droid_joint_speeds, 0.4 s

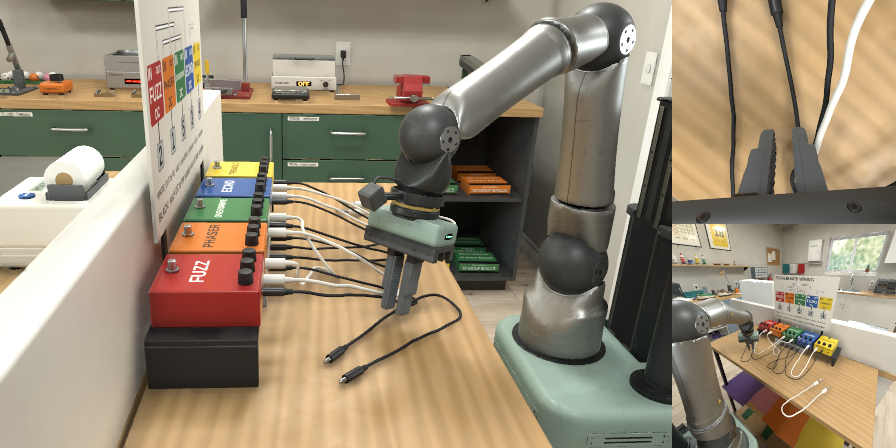R joints -34 0 -1 114 3 54 -13, 397 238 33, 15 14 -98, 69 -72 0, 13. Torso joints 335. Camera 536 941 409, -7 -93 -35, -100 7 3

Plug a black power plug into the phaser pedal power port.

[0.01, -0.05, 0.02, -0.35, -0.01, 0.40, 0.01, 0.73, 0.000]
